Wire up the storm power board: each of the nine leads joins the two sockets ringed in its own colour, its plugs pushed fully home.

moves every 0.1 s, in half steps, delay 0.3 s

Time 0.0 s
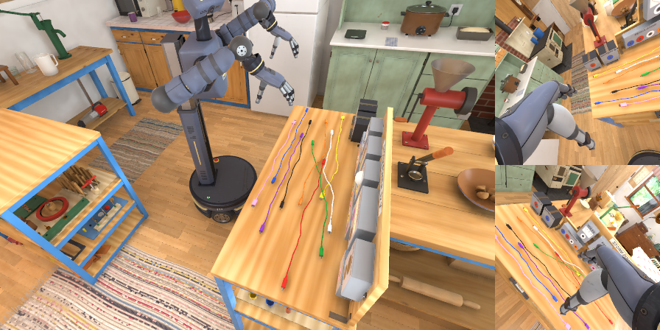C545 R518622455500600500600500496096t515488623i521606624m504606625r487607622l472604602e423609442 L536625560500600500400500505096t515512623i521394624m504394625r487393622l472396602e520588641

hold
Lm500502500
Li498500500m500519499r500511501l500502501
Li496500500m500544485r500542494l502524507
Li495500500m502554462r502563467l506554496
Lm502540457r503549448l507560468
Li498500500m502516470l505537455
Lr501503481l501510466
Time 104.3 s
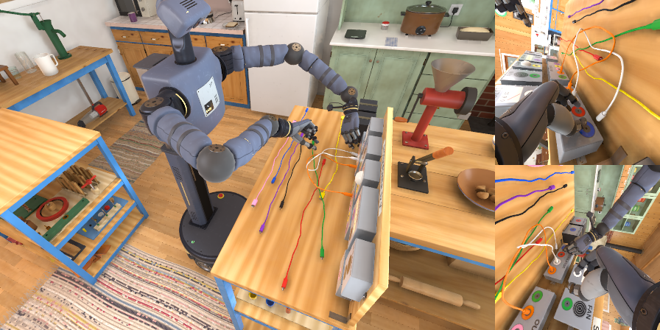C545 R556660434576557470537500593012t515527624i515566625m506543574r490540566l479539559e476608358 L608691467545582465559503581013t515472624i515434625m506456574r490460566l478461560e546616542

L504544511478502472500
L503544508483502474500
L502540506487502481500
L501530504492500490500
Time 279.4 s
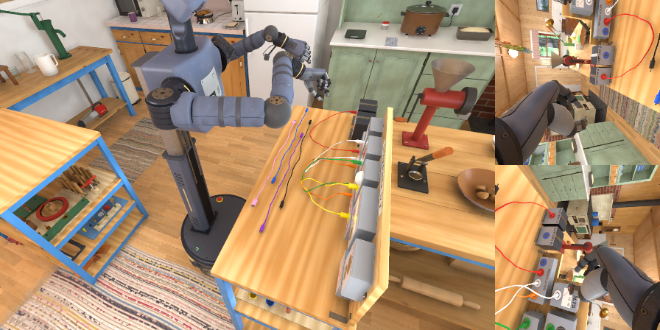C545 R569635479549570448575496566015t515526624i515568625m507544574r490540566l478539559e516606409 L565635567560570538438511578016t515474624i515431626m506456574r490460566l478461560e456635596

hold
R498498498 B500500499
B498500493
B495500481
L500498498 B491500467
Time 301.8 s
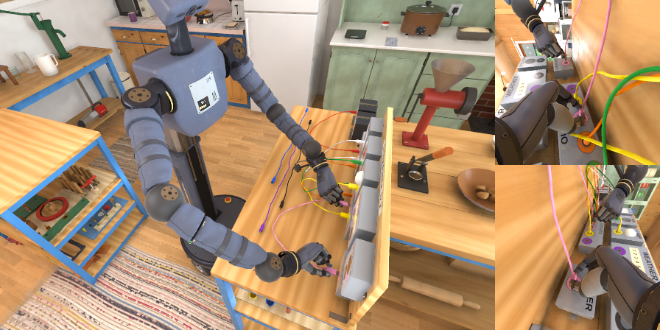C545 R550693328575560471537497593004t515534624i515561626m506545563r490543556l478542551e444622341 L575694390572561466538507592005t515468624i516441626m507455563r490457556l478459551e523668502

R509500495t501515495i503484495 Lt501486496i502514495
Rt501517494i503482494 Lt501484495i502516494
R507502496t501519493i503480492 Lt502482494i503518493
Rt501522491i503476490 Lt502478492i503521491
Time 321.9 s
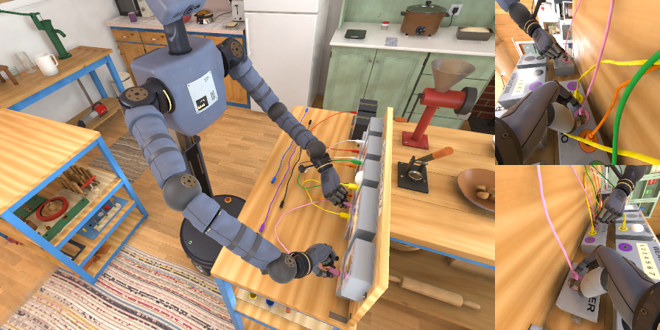C545 R553694327567570475535500594002t519535623i516560625m507545563r489543556l478542551e455621346 L578693388571561465539507592004t517467624i517442626m507455563r490457556l478459551e526666499

R518502487
R522504487
R524502486499502498500
R524502486
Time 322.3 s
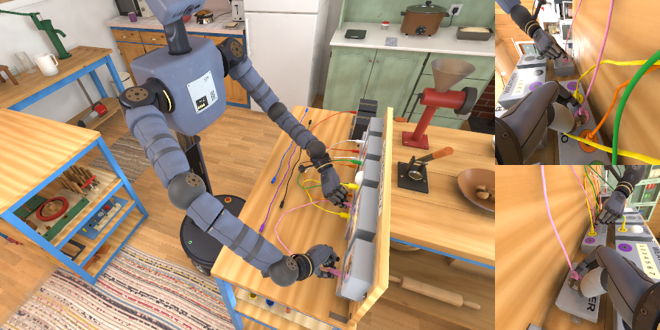C545 R554694326567570477532500595002t519535623i516560625m507545563r489543556l478542551e457622348 L578693388571561465539507592004t517467624i517442626m507455563r490457556l478459551e526665499

hold
hold
R522504489
hold
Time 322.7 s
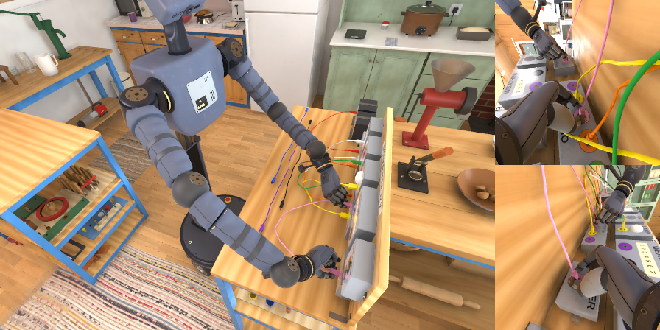C545 R554694326567570477532500595001t521537623i516561625m507545563r489543556l478542551e459623350 L578693388571561465539507592004t517467624i517442626m507455563r490457556l478459551e526665499

hold
R516504493 L517504497
R510504494 L509504499
R505506497 L503502501
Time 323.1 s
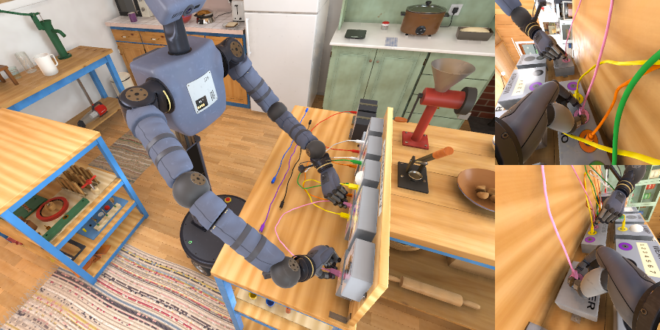C545 R554694326567570477532500595001t521537623i516561625m507545563r489543556l478542551e460624350 L578693388571561465539507592004t517467624i517442626m507455563r490457556l478459551e526665499

R502506499 L498502504
R503504501
R504504500 L499500503
hold
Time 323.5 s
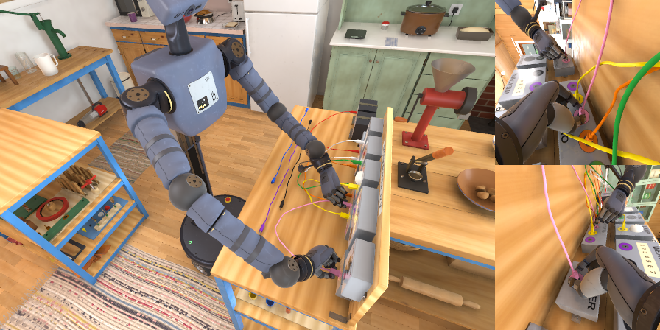C545 R554694326568570477532500595001t520536623i516561625m507545563r489543556l478542551e457622348 L578693388572561465539507592004t516467624i516441626m507455563r490457556l478459551e525666499

hold
Rt501528487i506469485 Lt503469487
Rt500510497i502489497 Lt502478492i504523490m500500502r500501502l500501501
Rt500499500i500501500 Lt500494498i500505497m500501504r500501504l501502503
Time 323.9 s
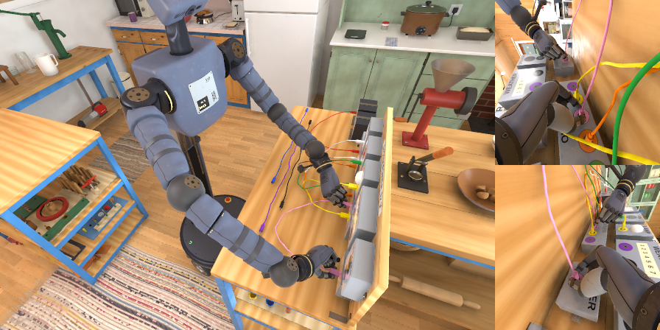C545 R554694326568570477532500595001t519536623i515561625m507545563r489543556l478542551e456621347 L578693388572561466538507592004t516467624i516441626m507455563r490457556l478459551e525667500

Rt500498500i500502500 Lt500506500i500492499m499501509r500503507l501502507
Rt500497500i500503500 Lt500508500i500491499m500501505r500502507
Rt500496500i500503500 Lt500509500i500491500
Rt498492500i500506499m500499505r500500503l501498502 Lt500504500i499496500m500500502l500500502
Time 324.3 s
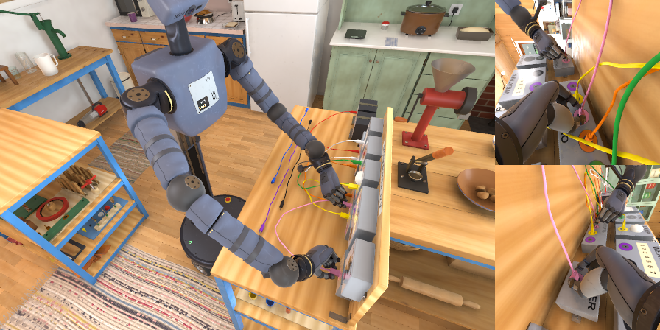C545 R554694326568570477533500595004t520535623i515563626m507545563r489543556l478542551e456622347 L578693389572561466538507592005t515467624i515440626m507455566r490458559l478460553e525667500

Rt497493501i500503500m500499506r500499504l501497503 Li499499500r500500502
Rt497496501m500500506r500498507l501498506
Rm500500506r500499504 Lm500500502
R497500502t498500500m500500502r500501503l500500503 L497500502
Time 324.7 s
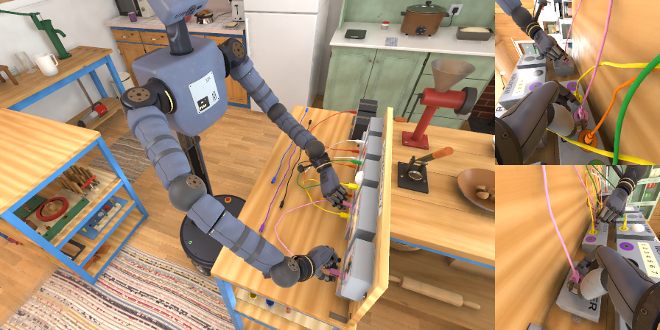C545 R555695326568570476533500594013t519528624i515568625m507544565r490542558l478540552e457622348 L578693389572561466538507592017t515475624i515431625m507456571r490460565l478461559e524667500

R482496506m500500502r500500502l500500502 L476494510m500500502
R469490511m499500502r500500502e458468469 L450484521
R458486520500502500500l501500502e445462463 L430468528
R452484529500506500500m500500502r500499501e440462461 L422454530
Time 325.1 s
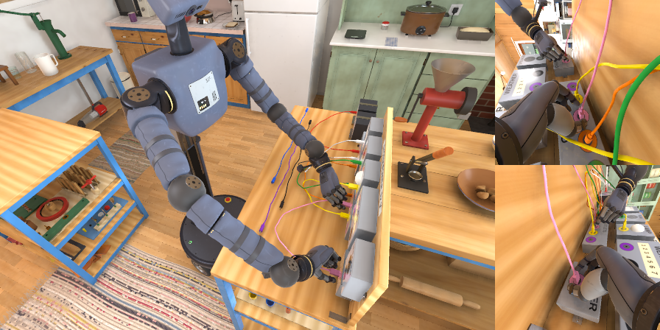C545 R554695326568570477533500595015t516526624i516568626m507544571r490542563l478539557e456622347 L577693389572561466538507592017t515475624i515431625m507456573r490460566l478461559e524667500

R456480536503512501500r500499501 L429440529
R466476541503518501500 L435432527
R479478543503522501500 L439428527
R488480542503522501500 L442430532501496502500
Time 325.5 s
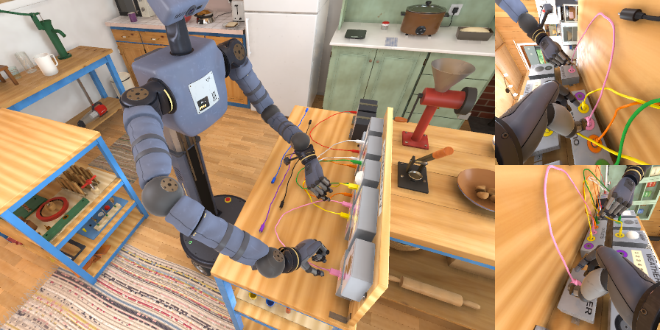C545 R545692331567570474536500593015t515526624i516568626m506544573r490541565l479539560e445615340 L562686395571561465539507592017t515475624i515431625m506456574r490460566l478461559e517672506

R491482540503522501500 L460446554501488502500e469514514
R491482540504524502500 L481468574500478504500
R490480538504524500500 L499490589499470505500
R493480539504522500500 L514502594497466507500
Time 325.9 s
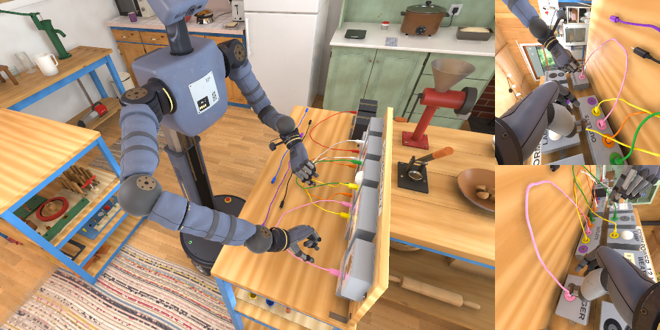C545 R541687339561571465551499586015t515526624i516568626m506544574r490540566l479539560e436608335 L549670402572561467537507593017t515475624i515431625m506456574r490460566l478461559e513674509

R492482537503522501500 L520508595498466508500
R494480536503524501500 L521510594500466507500
R492482537503524501500 L521510594500466507500
R492480537503522501500 L519510594499464505500
